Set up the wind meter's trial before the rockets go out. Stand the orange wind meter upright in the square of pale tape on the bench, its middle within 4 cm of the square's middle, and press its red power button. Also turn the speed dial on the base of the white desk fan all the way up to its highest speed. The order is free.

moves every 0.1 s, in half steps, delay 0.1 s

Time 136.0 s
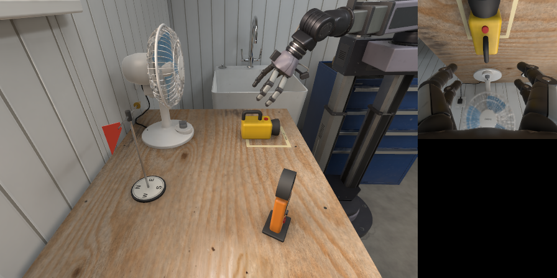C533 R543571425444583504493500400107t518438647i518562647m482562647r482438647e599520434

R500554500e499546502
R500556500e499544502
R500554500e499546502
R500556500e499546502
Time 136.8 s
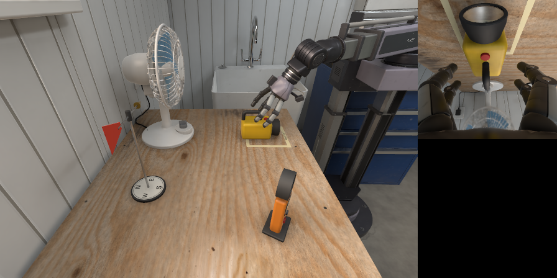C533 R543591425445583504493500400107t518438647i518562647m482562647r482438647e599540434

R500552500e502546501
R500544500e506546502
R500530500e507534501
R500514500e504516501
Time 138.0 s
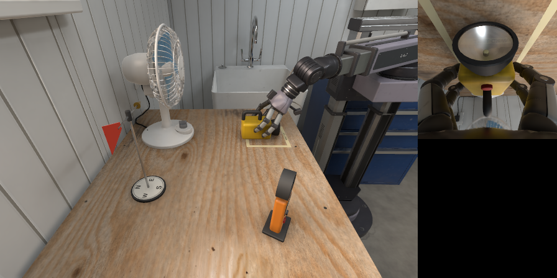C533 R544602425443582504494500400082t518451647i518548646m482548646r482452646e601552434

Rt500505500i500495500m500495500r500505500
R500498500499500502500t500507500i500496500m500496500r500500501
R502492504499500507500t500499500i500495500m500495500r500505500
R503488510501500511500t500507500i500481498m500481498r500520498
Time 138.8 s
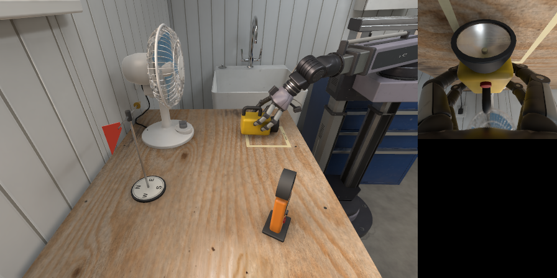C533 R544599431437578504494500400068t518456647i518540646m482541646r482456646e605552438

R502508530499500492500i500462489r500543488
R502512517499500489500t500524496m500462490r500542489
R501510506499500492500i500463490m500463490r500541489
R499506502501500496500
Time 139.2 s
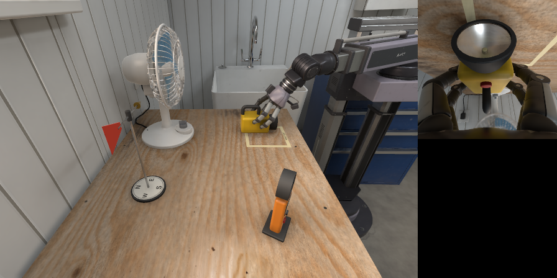C533 R544601436442581503494500400068t518456647i518540646m482541646r482456646e604551444

R499506502
Rt500523496i500464490r500540490
Ri500464491m500464491r500539491
R500504500500500497500t500521497
Ri500465491r500538491
Rm500465491
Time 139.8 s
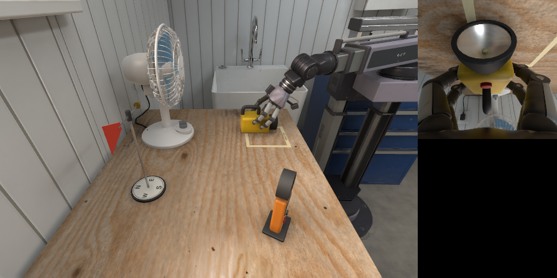C533 R545601436442581503494500400068t518456647i518541646m482541646r482456646e603552444

R498500499500500500500
hold
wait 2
R500498500500500500500
hold
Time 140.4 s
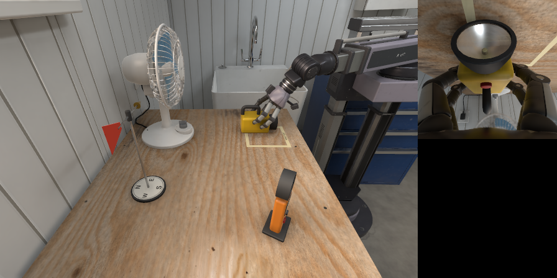C533 R545601436441581503494499400069t518456647i518540646m482541646r482456646e604552444

hold
hold
R500500500t500520498i500467492m500466492r500536492
R500504500500500497500t500510499i500483498m500483498r500518498
R499508502501500496500t500500499i500500501m500500501r500500501
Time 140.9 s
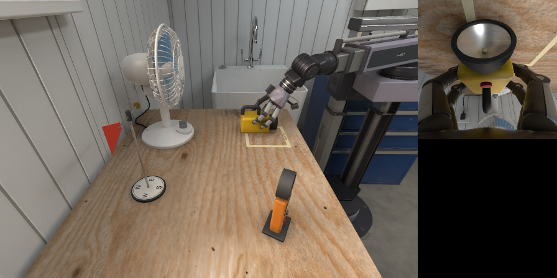C533 R545601436441581503494499400069t518456647i518540646m482541646r482456646e604551444

Rt500499500i500501500m500501500r500499500
R503506500t500499500i500501500m500501500r500499500
R523498500502506501500t500498501i500501500m500501500r500499500
R548494497502512504500t500497500i500503500m500503500r500498500
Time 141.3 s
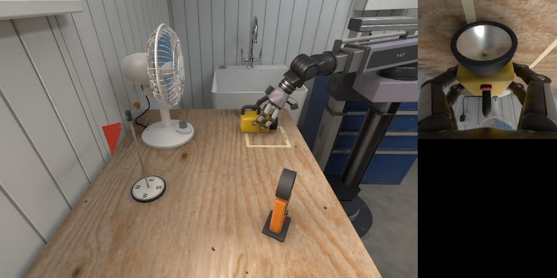C533 R545602436443582503494500400073t518454646i518543647m482543647r482454647e603552444

R577488484501518508500t500492500i500512500m500511500r500492500
R593486467501522511500t500488500i500515500m500516500r500488500
R592484443501524511500m500512500r500491500
R575486422503522510500t500496500r500495500
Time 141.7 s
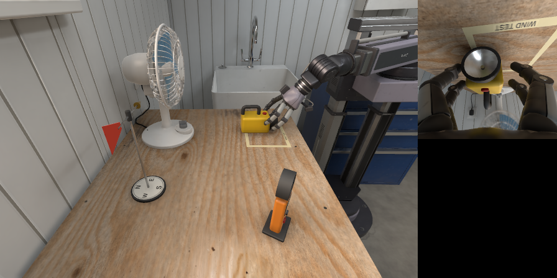C533 R559600433439579511482500402091t518446647i518553647m482553647r482446647e618552438

R551488405504516508500i500502500r500498500
R532490395502512507500r500499500
R515494389501510506500
R504496386500508503500
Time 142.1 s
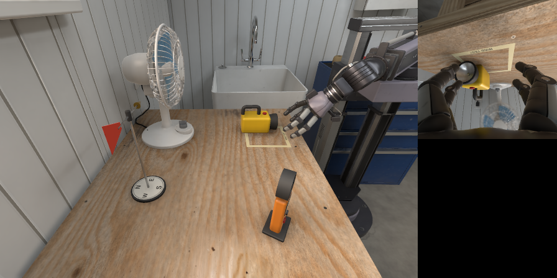C533 R571597415436574521470501405101t518442647i518558647m482558647r482442647e629552419

R494496385500504503500
R490496387500502503500
R489498386500504500500
R487500388500504500500
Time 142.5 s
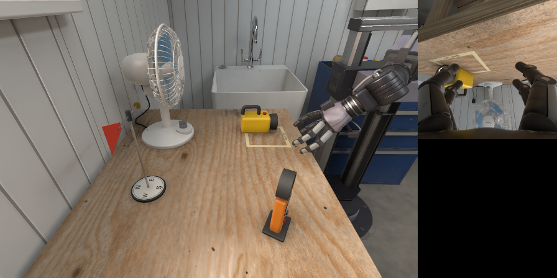C533 R571596391435572524466500406101t518442647i518559647m482558647r482442647e627552395

R486500389500504500500
R488500390500506500500
R487502388498506499500
R485504388498506499500
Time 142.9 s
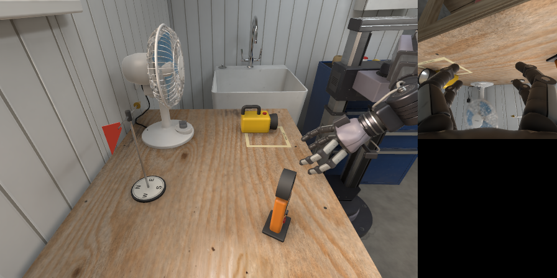C533 R568596368436572527462501408101t518442647i518559647m482558647r482442647e623552371

R484504385498508496500
R485506388498508496500
R485506388498508496500
R483506389498508496500
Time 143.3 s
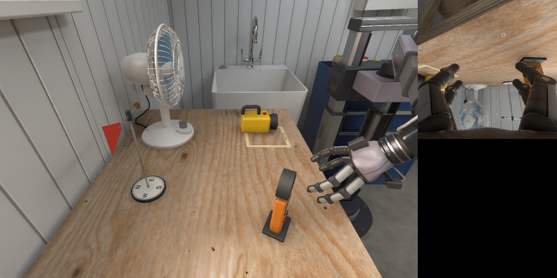C533 R565597344439573530457501410101t518442647i518559647m482558647r482442647e617552347

R480508387497510495500
R481508390497510495500
R484506411497508495500
R489506430498506496500
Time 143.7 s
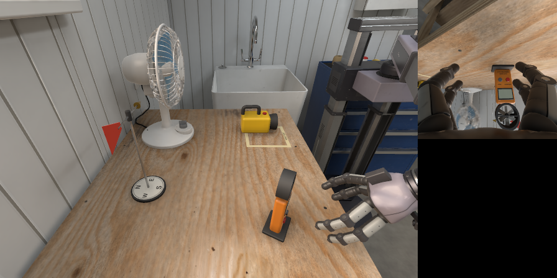C533 R562598321443576533451501413101t518442647i518559647m482558647r482442647e609552322

R494504457498504499500
R495504471498502499500
hold
R501500496
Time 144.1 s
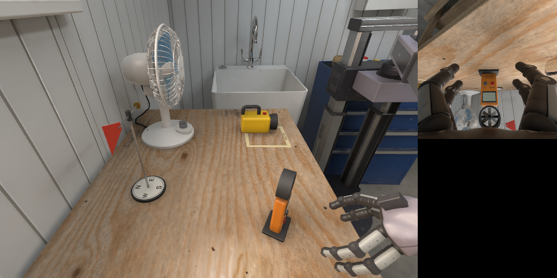C533 R560599310446577534448501415101t518442647i518559647m482558647r482442647e606552311

hold
R500500500
hold
hold
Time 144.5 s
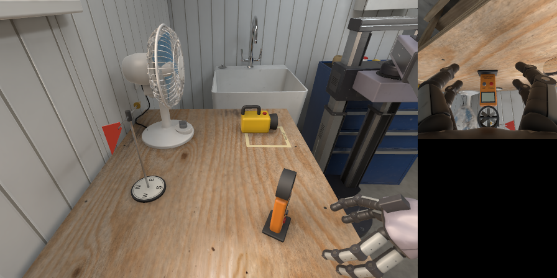C533 R560599309446577533448501415101t518442647i518559647m482558647r482442647e606552311

R500494500
R500480500e500480500
R500464500e500464500
R500454500e500456500
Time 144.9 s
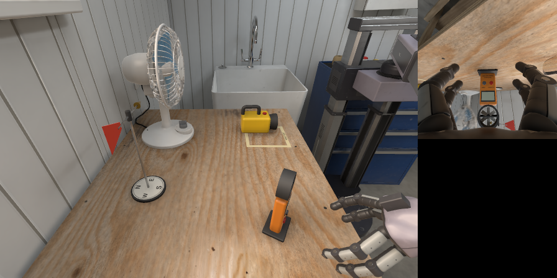C533 R560598310446577533448501415101t518442647i518559647m482558647r482442647e606550311

R500456500e500456500
R500464500e500464500
hold
hold
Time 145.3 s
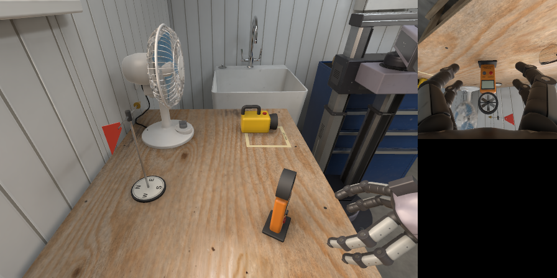C533 R560589310446577533448500415101t518442647i518559647m482558647r482442647e606541311

hold
hold
hold
R485502509497500498500t500506500i500495500m500495500r500505500
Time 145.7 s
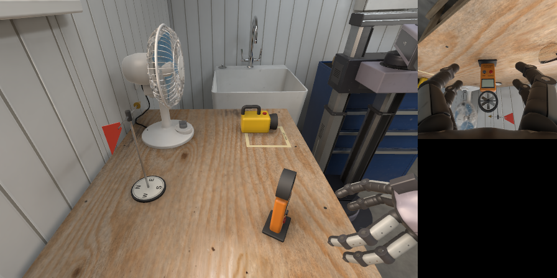C533 R560589310446577533448500415101t518442647i518559647m482558647r482442647e606541311

R469506519495500496500t500511500i500490500m500490500r500511500
R458508527497500495500t500511500i500489500m500489500r500512500
R455510528497500495500t500508500i500490500m500490500r500510500
R452510528497500495500i500496500m500495500r500505500
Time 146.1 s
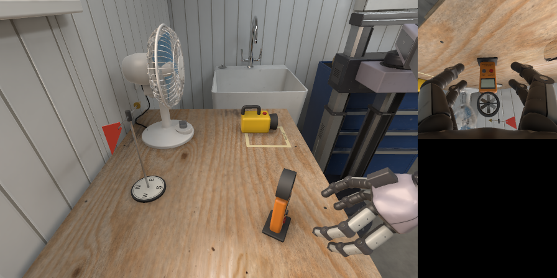C533 R554590314449580532448500415080t518452647i518549647m482549647r482452647e600541314

R452506528497500495500t500498500i500499500m500499500r500501500
R453504529t500501500i500488499m500488499r500512499
R455502528t500498500i500498500m500498500r500501500
R463500524t501500500i500499500m500499500r500501500
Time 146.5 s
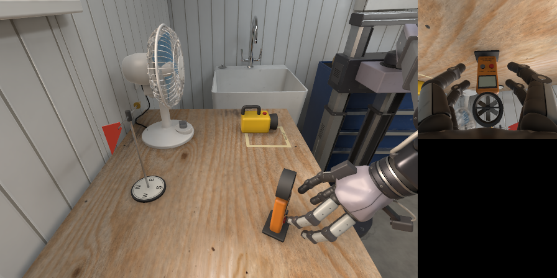C533 R544591319451582530448500415071t518454647i518541647m482541646r482460646e590541321

R472500516t500502500i500504500m500504500r500495500
R485500509
hold
Rm500501500
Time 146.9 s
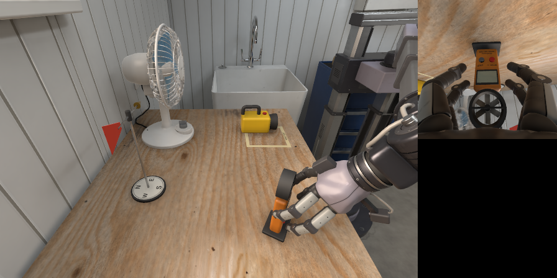C533 R539591322451582530448500415072t518455647i518544647m482543647r482456646e584541324

hold
Rt500503500i500497500m500497500r500503500
Rt500508500i500492500m500491500r500509500
Rt500512500i500488500m500488500r500512500
R501502498500498500500t500512500i500488500m500488500r500512500
Rt500512500i500488500m500488500r500512500
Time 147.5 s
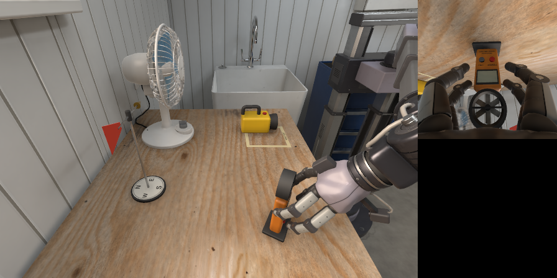C533 R539591322451582530448500415058t518463647i518537647m482537647r482463646e584541324

R500500500t500502500i500499500m500499500r500501500
Rt500505498i500492498m500490498r500510498
R500494500502500504500t500512495i500480493m500476492r500524493
R500486500505500509500t500523491i500467486m500463485r500537485
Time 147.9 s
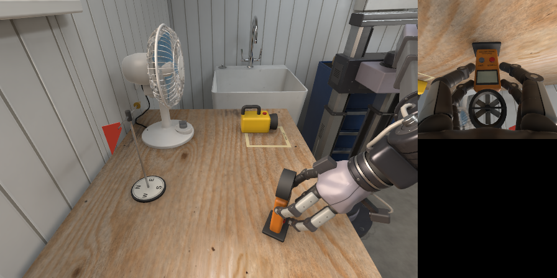C533 R539591322450582530448500414041t518472647i518529646m482532647r482467647e585541324

R500476500509500515500t500520492i500472487m500462484r500539484
R500472500512502517500t500510496i500485494
R501480498t500502500i500497501m500464486r500537486
R501492498503500505500t500496502i500505504m500472491r500528491
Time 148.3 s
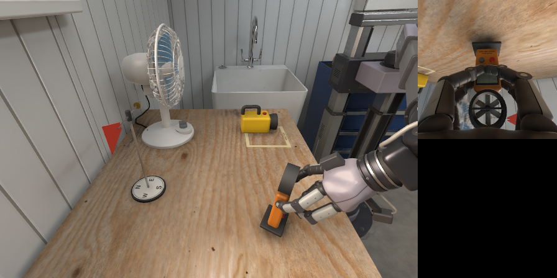C533 R539587323444575534448500415000t518491640i518502636m482530646r482469646e588541322

Rt500490504i500514506m500482496r500518496
Rt500484505i500522507m500492499r500508499
Rt500493502i500511503m500484496r500516496
Rt500507497i500492496m500472491r500528491
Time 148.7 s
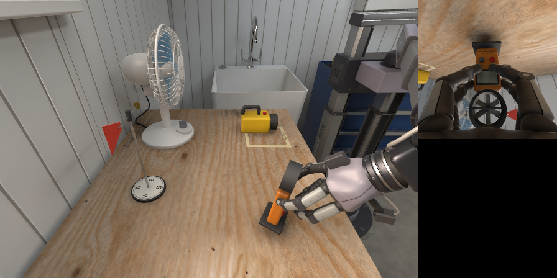C533 R539586322442573535448500415017t518481644i518514643m482531647r482468646e589541321

Rt500518493i500477489m500462485r500538485
R503500510500498500500i500479490m500462484r500538485
R506500531500496500500t500507497i500489495
R511498560500492500500t500499500i500500501m500466487r500533487
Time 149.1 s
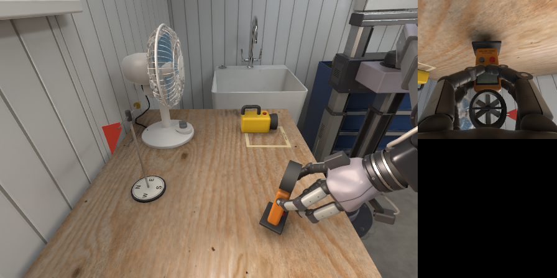C533 R539586323442573535448500414000t518491640i518502637m482531646r482469646e589541322

R517498588500486500500t500493503i500509505m500476493r500524493
R520500603500484500500t500487505i500517507m500486497r500514497
R522500610500484500500t500486505i500520507m500491498r500509498
R521498609500482500500t500498500i500503501m500479494r500521494
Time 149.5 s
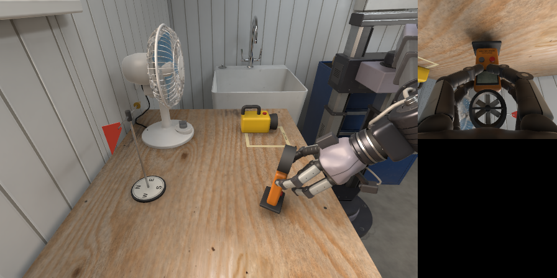C533 R542586339439573530456500410009t518484643i518509641m482531646r482469646e595541340

R521498609500482500500t500513494i500483492m500466487r500534487
R521498609500484500500t500518492i500476488m500462484r500538484
R521500609500484500500t500512495i500483491r500538485
R521500609500484500500t500504499i500495498r500537485
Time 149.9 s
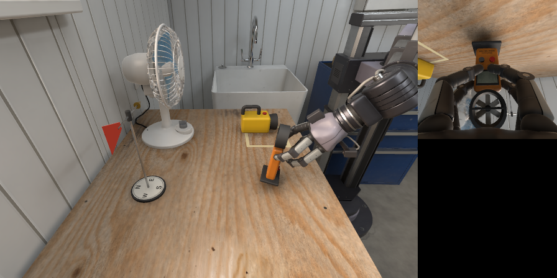C533 R546586361436573522467500405000t518489640i518504638m482531646r482469646e602541367

R521498609500484500500t500497502i500503503m500470490r500530490
R522498610500484500500t500491504i500512506m500480495r500520495
R521498609500484500500t500485505i500520507m500490498r500510498
R521500609500484500500t500493503i500511504m500483496r500517496
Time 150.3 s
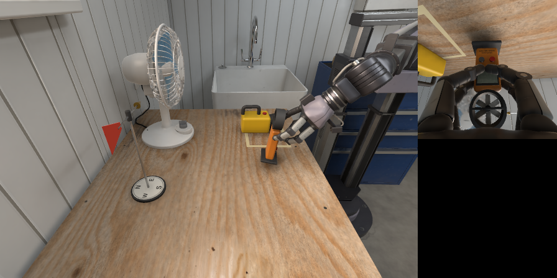C533 R550586384433573514479500402002t518487641i518506639m482531646r482469646e609541393

R519500610500484500500t500506497i500492496m500470490r500530490
R519500605500484500500t500516493i500478489m500462484r500538485
R516500589500488500500t500514494m500462484
R510506564501494496500t500506498i500491496
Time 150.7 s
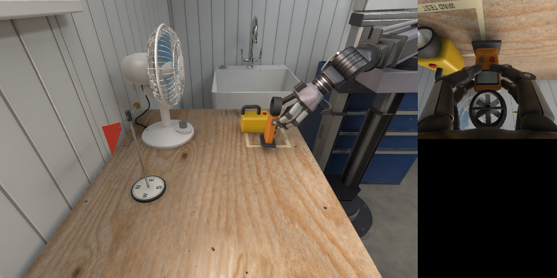C533 R554586406432573506491499400004t518487641i518507639m482531646r482469646e616541418

R504514537500498490500t500500501i500500501m500466487r500534487
R500520516501500486500t500494503i500508505m500476493r500525493
R499518504500500484500t500488504i500517507m500486497r500514497
R500516500500500487500t500486504i500519507m500490498r500510498
